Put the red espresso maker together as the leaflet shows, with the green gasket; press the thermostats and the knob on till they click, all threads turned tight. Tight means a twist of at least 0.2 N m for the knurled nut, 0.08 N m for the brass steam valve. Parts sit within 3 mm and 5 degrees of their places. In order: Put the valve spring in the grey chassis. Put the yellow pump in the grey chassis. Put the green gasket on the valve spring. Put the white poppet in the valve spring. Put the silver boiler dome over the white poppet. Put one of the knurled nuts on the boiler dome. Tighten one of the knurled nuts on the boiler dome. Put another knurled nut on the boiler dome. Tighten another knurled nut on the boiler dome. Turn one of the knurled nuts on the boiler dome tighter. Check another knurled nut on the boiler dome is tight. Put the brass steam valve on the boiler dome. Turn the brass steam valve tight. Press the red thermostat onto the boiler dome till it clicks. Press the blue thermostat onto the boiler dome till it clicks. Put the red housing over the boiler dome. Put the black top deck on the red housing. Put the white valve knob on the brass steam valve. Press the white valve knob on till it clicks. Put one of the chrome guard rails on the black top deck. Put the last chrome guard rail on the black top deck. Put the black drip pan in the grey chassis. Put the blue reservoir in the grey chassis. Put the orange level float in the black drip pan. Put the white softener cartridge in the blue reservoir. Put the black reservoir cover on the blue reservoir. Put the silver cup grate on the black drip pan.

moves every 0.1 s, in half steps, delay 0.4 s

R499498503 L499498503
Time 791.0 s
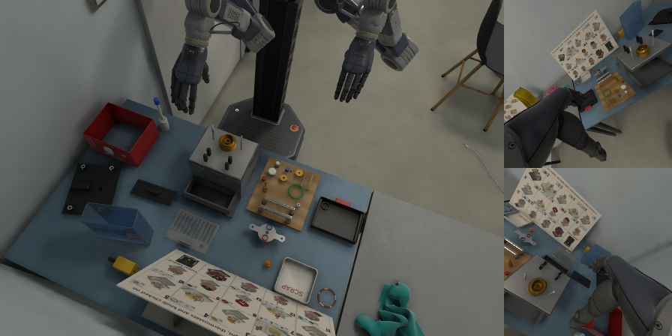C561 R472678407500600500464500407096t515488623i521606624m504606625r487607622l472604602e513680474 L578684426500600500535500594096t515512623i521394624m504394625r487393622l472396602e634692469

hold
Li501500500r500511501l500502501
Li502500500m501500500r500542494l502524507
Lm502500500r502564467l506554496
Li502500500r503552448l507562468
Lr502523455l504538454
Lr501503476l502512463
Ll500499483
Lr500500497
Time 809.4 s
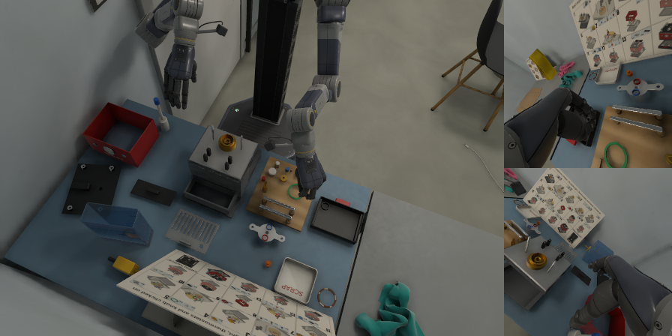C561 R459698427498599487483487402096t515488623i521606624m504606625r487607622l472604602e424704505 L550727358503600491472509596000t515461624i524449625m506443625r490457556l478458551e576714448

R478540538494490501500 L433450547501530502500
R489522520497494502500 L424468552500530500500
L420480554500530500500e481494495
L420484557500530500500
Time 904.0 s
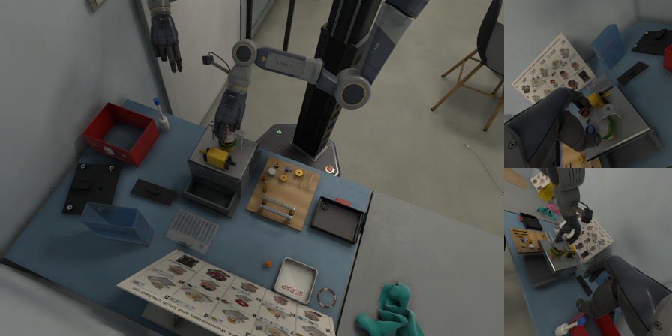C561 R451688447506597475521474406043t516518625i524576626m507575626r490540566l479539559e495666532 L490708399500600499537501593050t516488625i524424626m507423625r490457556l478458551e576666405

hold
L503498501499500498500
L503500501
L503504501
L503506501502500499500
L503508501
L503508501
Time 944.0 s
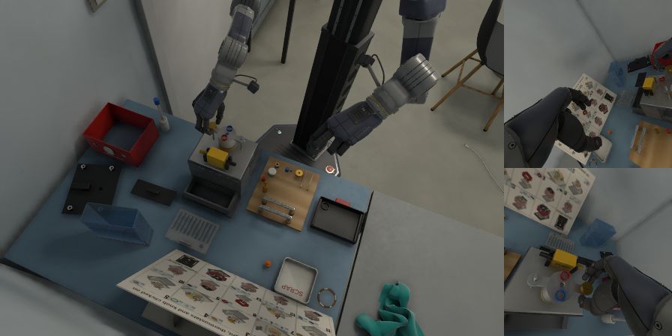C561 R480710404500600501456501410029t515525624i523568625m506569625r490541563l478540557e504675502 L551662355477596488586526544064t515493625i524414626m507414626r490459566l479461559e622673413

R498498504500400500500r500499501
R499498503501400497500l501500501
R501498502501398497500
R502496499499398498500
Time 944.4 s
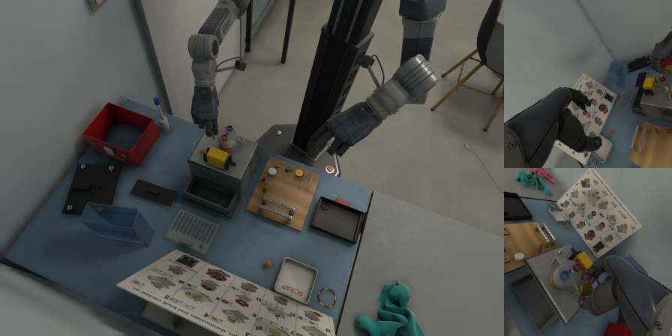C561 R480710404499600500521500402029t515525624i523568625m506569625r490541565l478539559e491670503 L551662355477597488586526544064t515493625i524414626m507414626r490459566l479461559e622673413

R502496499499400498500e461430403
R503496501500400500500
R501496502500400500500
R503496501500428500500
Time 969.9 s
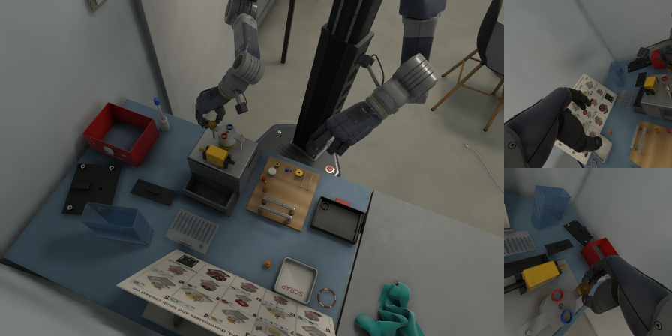C561 R479710407500600500401500489014t508530624i523562624m506556625r490542556l478542551e501671487 L551662355477597488586526544064t515493625i524414626m507414626r490459566l479461559e622673413

R501498502500500500500
hold
hold
hold
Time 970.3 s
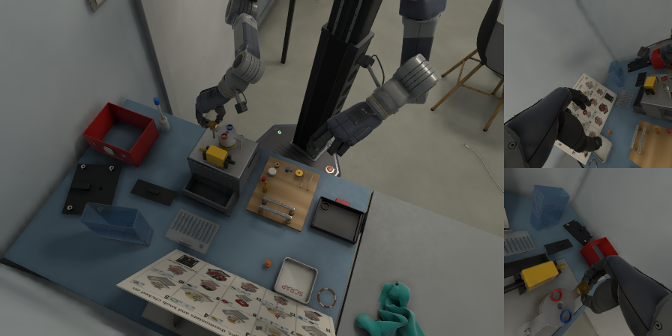C561 R479710407501600500401501490014t509530624i523562625m506555625r490543556l478542551e501672488 L551662355477597488586526544064t515493625i524414626m507414626r490459566l479461559e622673413

Rt503513497i500495499m500496498
Rt502507498i500497499m500498499
Rt500501500i500499500m500499500
Rt500498500i499502500m500501500
R501500502t500498500i499503500m500503500
Rt501497500i500504500m500504500
Rt502495500i500506500m500510500r500499502l500499501
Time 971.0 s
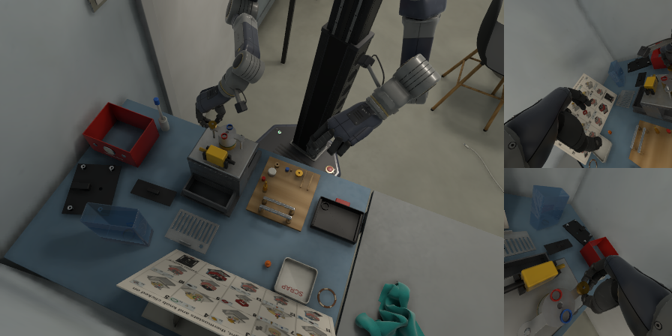C561 R479710407501600499400501490015t509529624i524562625m506555626r490543556l478542551e501672488 L551662355477597488586526544064t515493625i524414626m507414626r490459566l479461559e622673413

Rt504495500i501504500m500512500r500498504l501498503
Rt504498500i500502500r501497505l501498506
Rt504501500r500499506l501499503
Rl500500502
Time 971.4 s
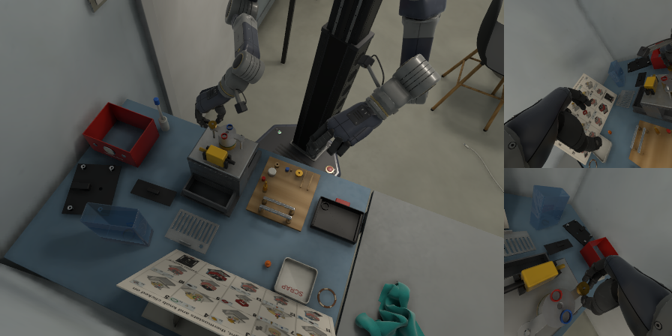C561 R479710407501600500401501490025t510525624i523568625m506562625r490542557l478542551e501672488 L551662355477597488586526544064t515493625i524414626m507414626r490459566l479461559e622673413

Rr500500502l500500502
Rr500500502
Rr500500502
Rr500500502l500500502
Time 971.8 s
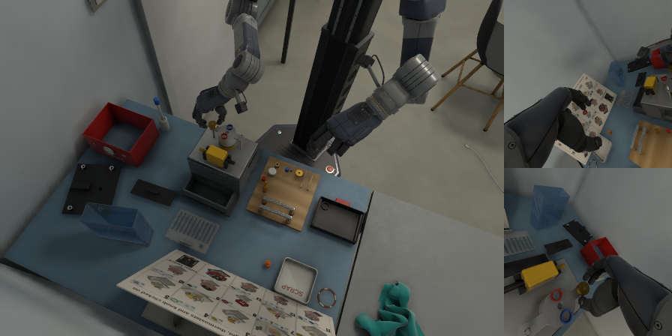C561 R479710407501600500401501490029t514525624i523569625m506569625r490541563l478540556e501672488 L551662355477597488586526544064t515493625i524414626m507414626r490459566l479461559e622673413

Rr500500502
hold
Rl501499501
R500500500500496500500
R500500500500494500500
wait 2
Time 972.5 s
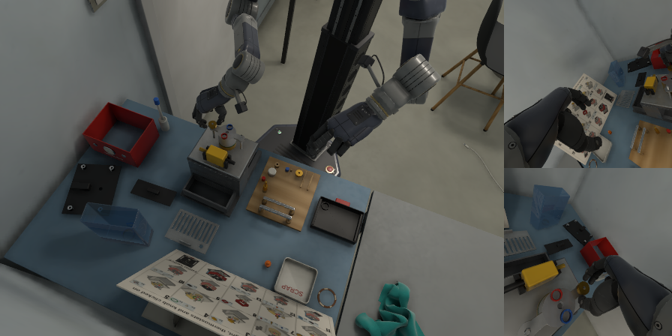C561 R479710407501600500401501489029t515525624i523569625m506569625r490540566l478539559e501672488 L551662355477597488586526544064t515493625i524414626m507414626r490459566l479461559e622673413

R504482491
R508466482
R506466487
R503472498
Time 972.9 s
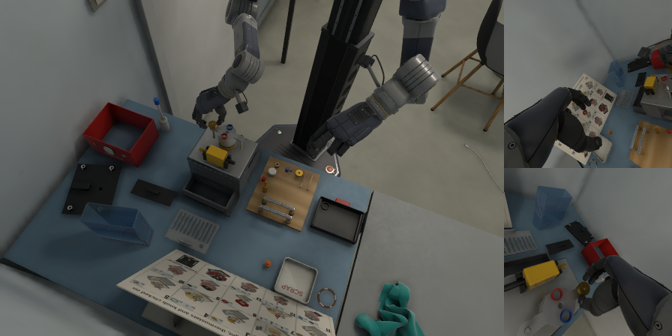C561 R479710407501600500401501487029t515525624i523569625m506569625r490540566l479539560e501672488 L551662355477597488586526544064t515493625i524414626m507414626r490459566l479461559e622673413

R501482502
hold
hold
hold
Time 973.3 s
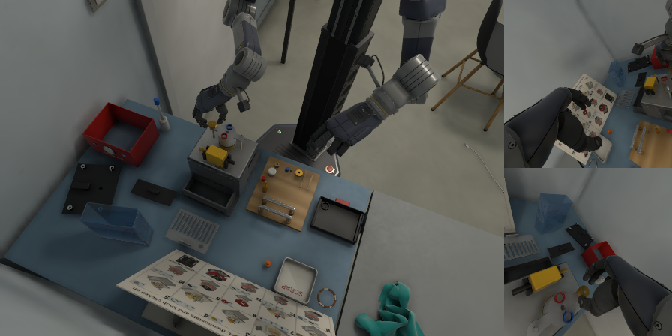C561 R480703404501600500401501487029t515525624i523569625m506569625r490540566l479539560e499670484 L551662355477597488586526544064t515493625i524414626m507414626r490459566l479461559e622673413

R513476499500494500500t500498501i501503501m501502500
R532454496500488500500
R564466491501480502500
R592490487501472502500m500501500
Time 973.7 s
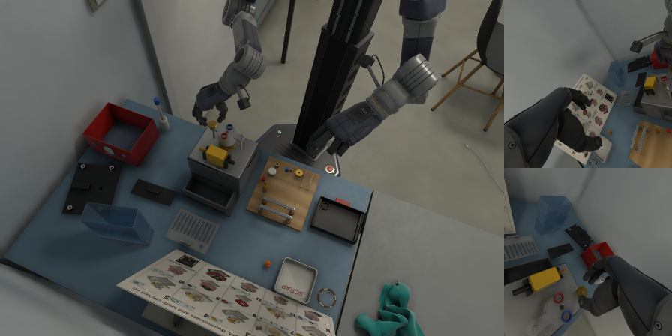C561 R480703404501600500401501487029t515525624i523569625m506569625r490540566l479539560e499670484 L551662355477597488586526544064t515493625i524414626m507414626r490459566l479461559e622673413

R604510485500468500500e514502492
R605520482499466498500
R601524484500466500500
R601524484500466500500
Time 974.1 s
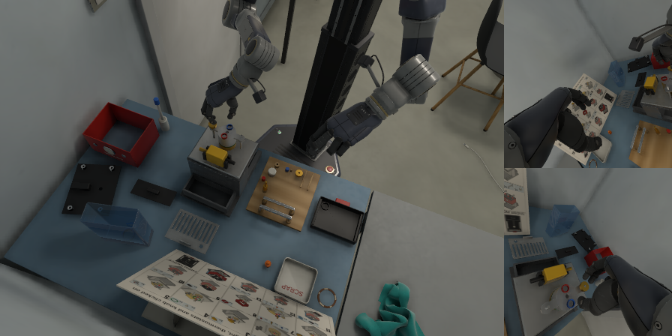C561 R493697401500600501404500473034t514523625i524571626m507571625r490540566l479539560e501669481 L551662355477597488586526544064t515493625i524414626m507414626r490459566l479461559e622673413

R601524484499466498500
R601524484499466498500
R601524484498468501500e514492472
R600528482498468501500
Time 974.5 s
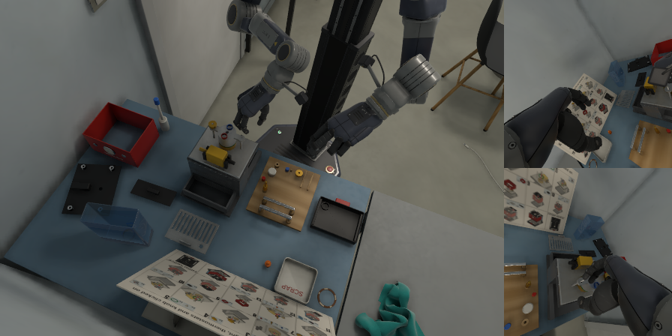C561 R519702396500600501416500446034t514523625i524571626m507571625r490540566l479539560e505670479 L551662355477597488586526544064t515493625i524414626m507414626r490459566l479461559e622673413

R591544485499466498500
R578562488499466498500
R561580493499466498500
R543592494499468498500
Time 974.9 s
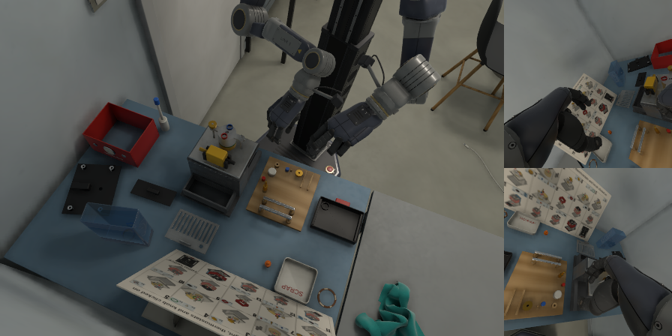C561 R542709392499600500433499426034t514523625i524571626m507571625r490540566l479539560e509668473 L551662355477597488586526544064t515493625i524414626m507414626r490459566l479461559e622673413

R526600497499470498500
R514602501499476498500e506500499
R505598502499486498500e511498491
R501586502e520498486
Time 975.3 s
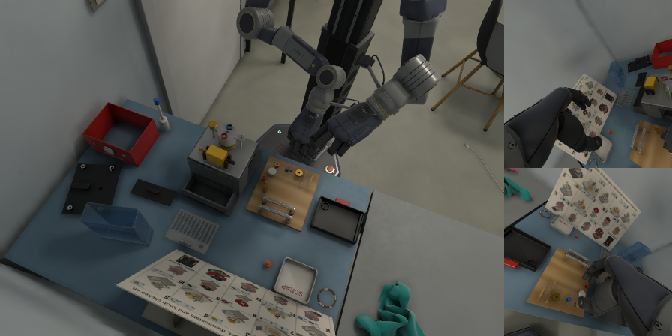C561 R554728390499600500454500411034t514523625i524571626m507571625r490540566l479539560e513669471 L551662355477597488586526544064t515493625i524414626m507414626r490459566l479461559e622673413

R498560504
R497532502
hold
R499502503
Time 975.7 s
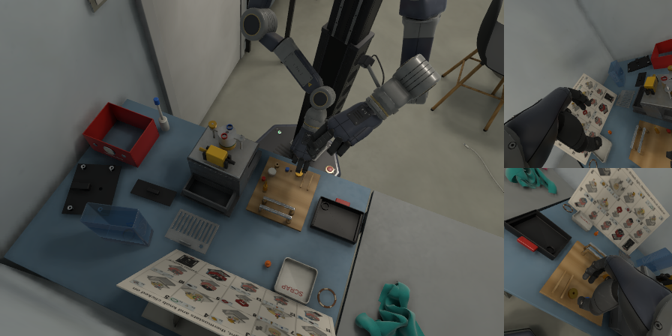C561 R556749390500600501462500408034t514523625i524571626m507571625r490540566l479539560e516668470 L551663355477597488586526544064t515493625i524414626m507414626r490459566l479461559e622673413

hold
hold
R499498503
hold
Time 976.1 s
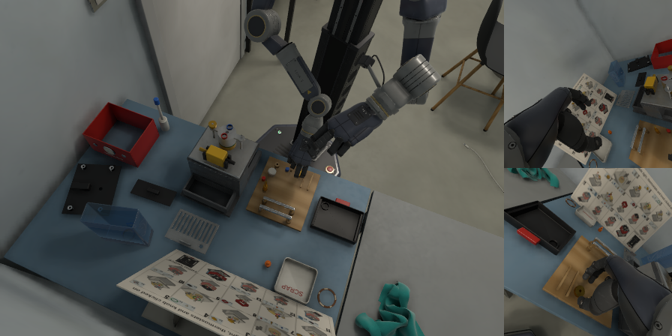C561 R555751389500600500462500408034t514523625i524571626m507571625r490540566l479539560e518668469 L551662355477597488586526544064t515493625i524414626m507414626r490459566l479461559e622673413

hold
R496516500
R493532499
R496534500
R499528503
R499516503
hold
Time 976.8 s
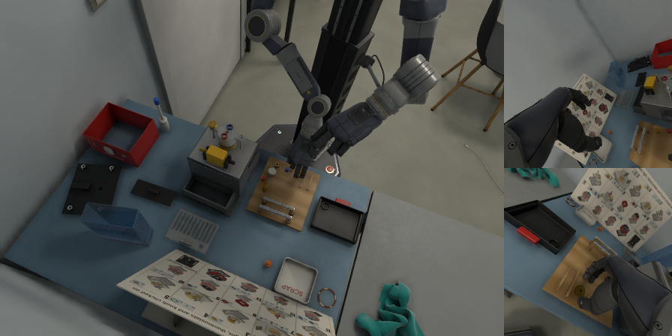C561 R554755389500600500462500408034t514523625i524571626m507571625r490540566l479539560e519668468 L551662355477597488586526544064t515493625i524414626m507414626r490459566l479461559e622673413

hold
hold
hold
Rt501507500i500493500m500495500
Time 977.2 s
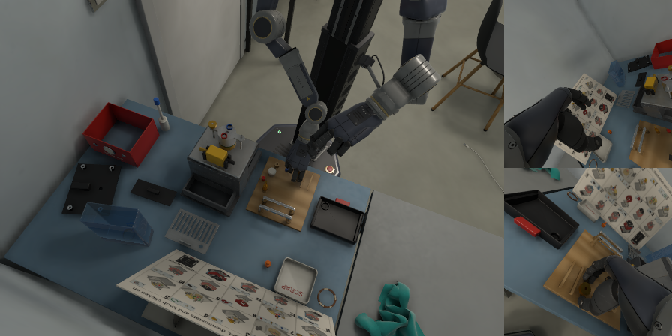C561 R554759389500600500462500408034t514523625i524571626m507571625r490540566l479539560e522667467 L551662355477597488586526544064t515493625i524414626m507414626r490459566l479461559e622673413

hold
Rt500507500i500493500m500495500
Rt500506500i500493500m500495500
Rt500501500m500495500
Rt500501499i499498499m500494500
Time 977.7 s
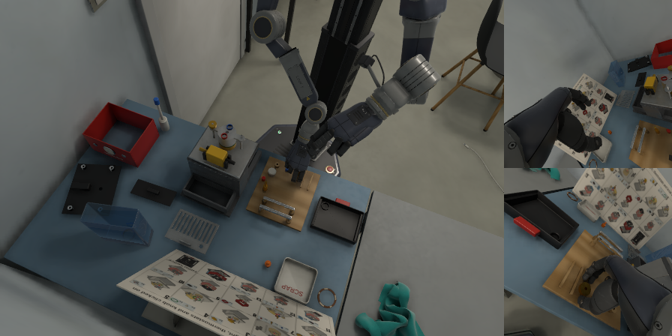C561 R554759389500600500462500408025t515527625i524567626m507568625r490540566l479539560e522667467 L551662355477597488586526544064t515493625i524414626m507414626r490459566l479461559e622673413

Rt501508498i499495498m500498499
Rt501515496i499494498m500498498r500500498l500501498
Rt502518495i499492498m500497497r500500497l501500497
Rt501514496i499493498l501500497
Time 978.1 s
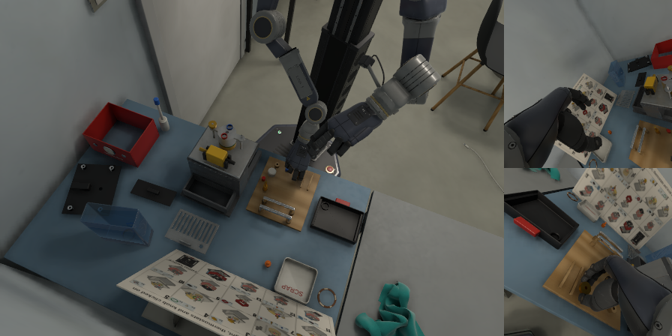C561 R554759389500600500462500408020t515527625i524563626m507563626r490540566l479539560e521667467 L551662355477597488586526544064t515493625i524414626m507414626r490459566l479461559e622673413

Rt502512497i498492498r500500497l501500497
Rr500500497
Rl500500498
Rm499495499r500500497l500500498
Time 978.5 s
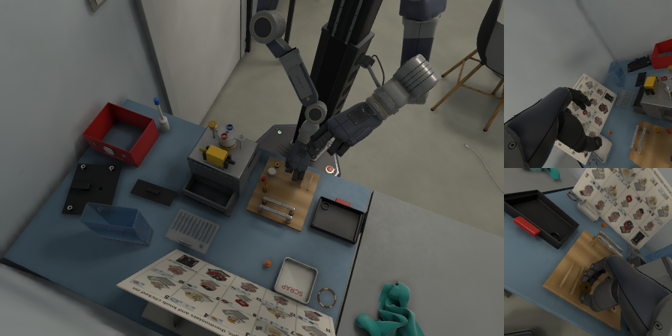C561 R554759389500600500462500408018t515531624i525563626m507565625r490540564l479539557e522667467 L551662355477597488586526544064t515493625i524414626m507414626r490459566l479461559e622673413

hold
R499484503r500501497l500501498
R499460503
R498434504t502513496i498491497m500495498r500501498l500501498
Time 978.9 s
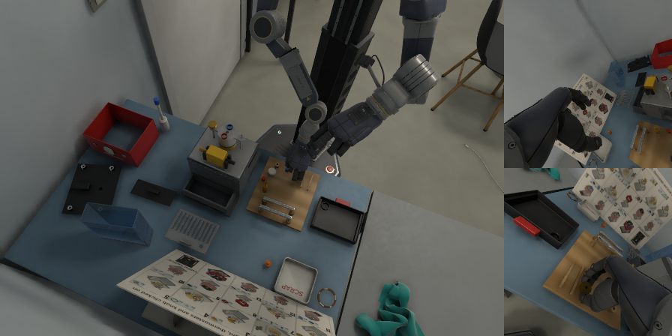C561 R554759389500600500462500408018t515530625i524563626m507564625r490540561l479539554e522667467 L551662355477597488586526544064t515493625i524414626m507414626r490459566l479461559e622673413

R491412505t502514496
R482400505t502516496i498490497m500494498r499501499l500501499e461506524
R472398507501502502500t502517495r499501499e463502523
R457406509e466504529
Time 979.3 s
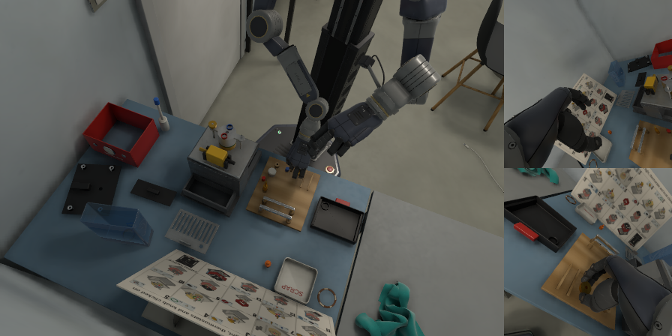C561 R554751389500600500462500408018t515530625i524563626m506564625r490541558l479540552e517669470 L551662355477597488586526544064t515493625i524414626m507414626r490459566l479461559e622673413

R441418510m500494497r500501499e468508537
R426428512500500500500t502516495e469508543
R416436513e472506544
R412444515e477504541
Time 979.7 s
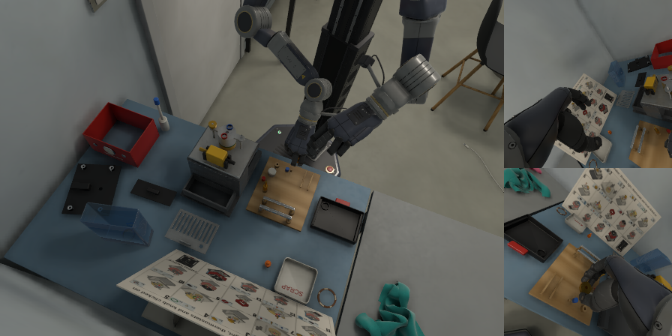C561 R548729390500600500461500408018t515531625i524563626m506564625r490542557l478541551e509670477 L551662355477596488586526544064t515493625i524414626m507414626r490459566l479461559e622673413

R412444515e479502535
R412444515
R411444514
R416452513
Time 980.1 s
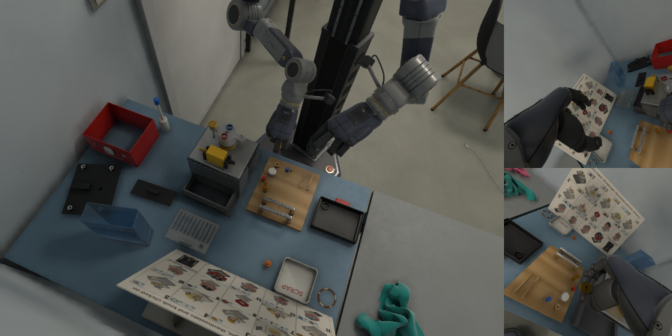C561 R527713393500600500461499408018t515531625i524563626m506564625r490542556l478541551e503672487 L551662355477596488586526544064t515493625i524414626m507414626r490459566l479461559e622673413

R422468512
R443488509500502500500
R475508505
R496516505
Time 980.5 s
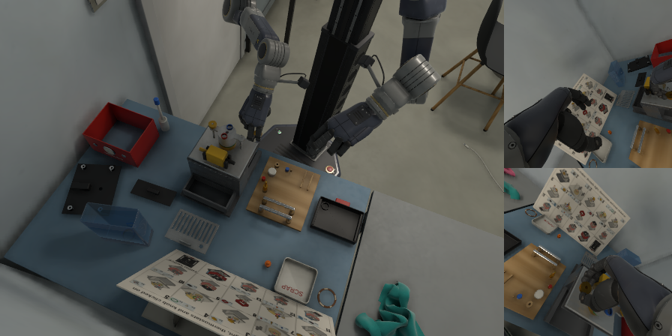C561 R510703395500600500461500408018t515531625i524563626m506564625r490542556l478541551e498672493 L551662355477596488586526544064t515493625i524414626m507414626r490459566l479461559e622673413

R502508503501500502500
hold
hold
hold
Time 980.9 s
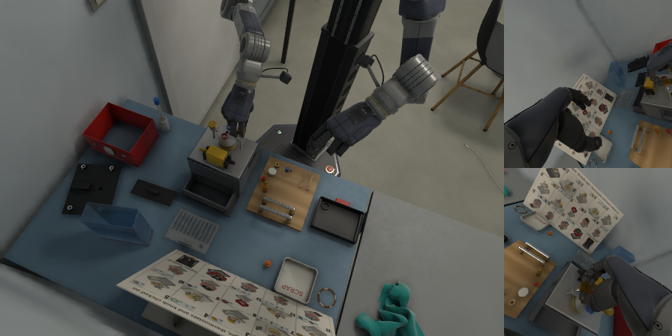C561 R503703396500600500460500408018t515531625i524563626m506564625r490542556l478541551e498672495 L551662355477597488586526544064t515493625i524414626m507414626r490459566l479461559e622673413

hold
R499500503
R500502500499500498500
R499504498
R499506498
R499508498
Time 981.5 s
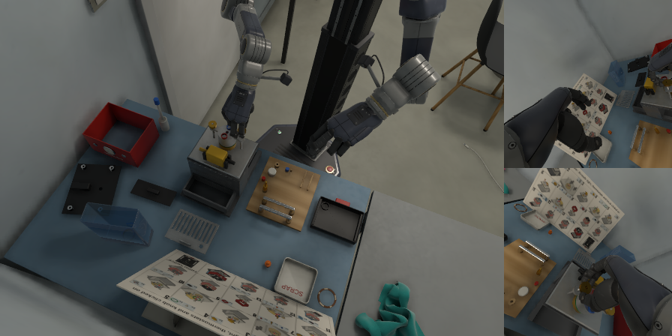C561 R503704396499600500460500408018t515531625i524563626m506564625r490542556l478541551e498672495 L551662355477597488586526544064t515493625i524414626m507414626r490459566l479461559e622673413

R500510500t501516495m500494498r500501499e493498499
R499508503
R500508504
R499510503
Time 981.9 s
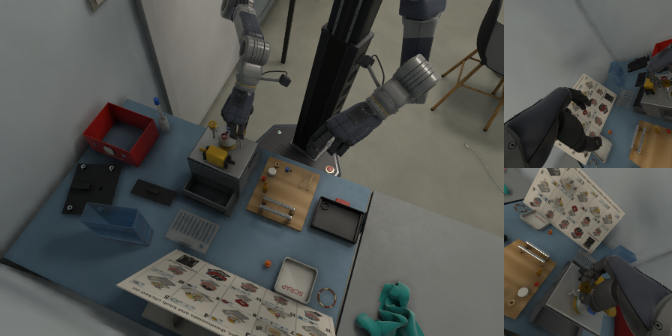C561 R502705395500600500460500408018t515531625i524563626m506564625r490542556l478541551e498672495 L551662355477597488586526544064t515493625i524414626m507414626r490459566l479461559e622673413

R499510503
R501508502
R501506502
R499502503
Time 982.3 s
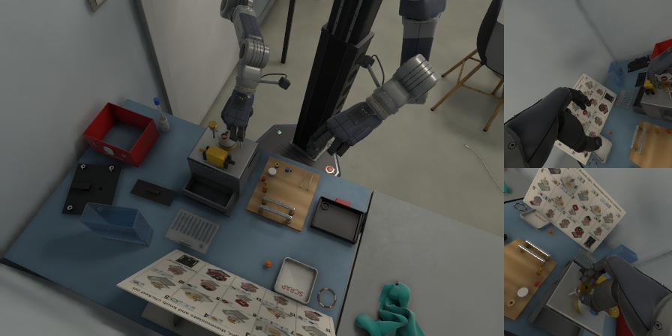C561 R502708395500600500460500408018t514531625i524563626m506564625r490543556l478541551e498672496 L551662355477597488586526544064t515493625i524414626m507414626r490459566l479461559e622673413

R499502503
hold
hold
hold
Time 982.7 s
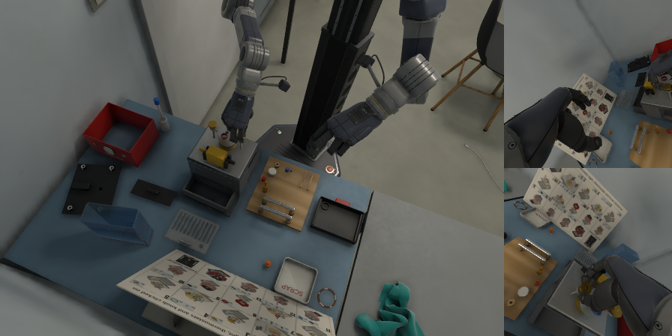C561 R502709395500600500460500408018t514530625i524563626m506564625r490543556l478541551e498672496 L551662355477596488586526544064t515493625i524414626m507414626r490459566l479461559e622673413

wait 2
R498502501t502515496i499491497m500495499
hold
R498502501502502499500t502515496m500496499
R498502501502508499500t502515496i498492498
R499502503500520500500
R499502503500550500500
R500502500500578500500
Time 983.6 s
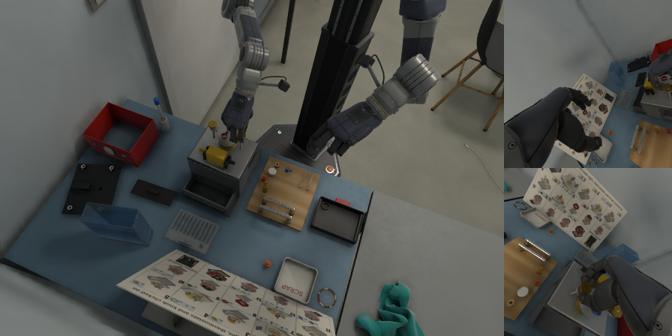C561 R502709395500600500460500408018t514530625i524562626m506563625r490543556l478541551e498672495 L551662355477596488586526544064t515493625i524414626m507414626r490459566l479461559e622673413

R500502500501592502500e507484427
R501500502501588502500
R499500503500556500500
hold
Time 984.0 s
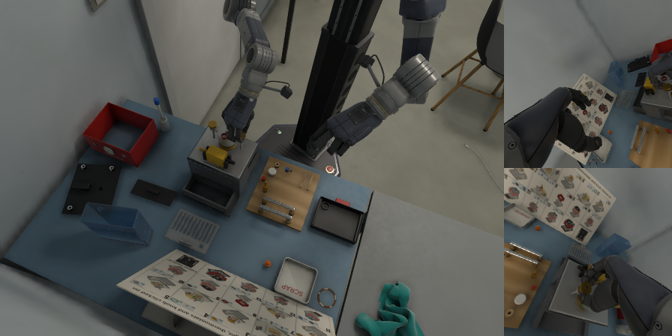C561 R502709395501600500424501435018t513530625i524562626m506564625r490543556l478541551e500672489 L551662355477597488586526544064t515493625i524414626m507414626r490459566l479461559e622673413

Rt505514496
hold
Rt503511497i499494498m500497498
Rt500504499i500498499m500499499
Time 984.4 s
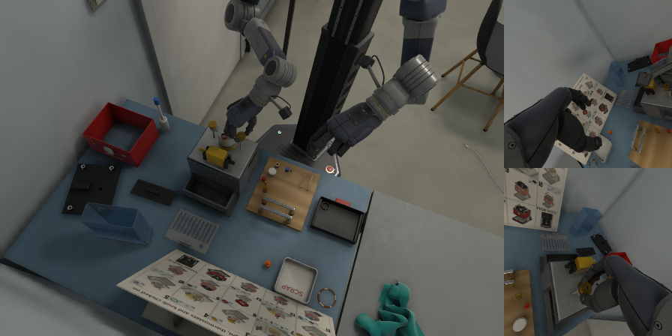C561 R502709395501600500407501463018t512530625i524562626m506564625r490543556l478541551e502669479 L551662355477597488586526544064t515493625i524414626m507414626r490459566l479461559e622673413

R501502502t499499500i500501500m500501500
Rt499498500i500502500m500502501
R499500503500498500500t499497500i499503500m500504501
R499500503500492500500t500496500i500504500m500505500
